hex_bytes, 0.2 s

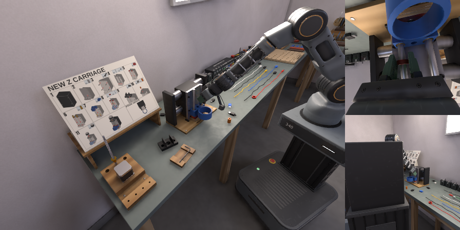R 130 504 797, -47 75 47, -71 0 -71, 28. Base. Camera 637, -5 61 79, 100 8 0

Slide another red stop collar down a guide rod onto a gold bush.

8887FE89E800800800BA6800800800
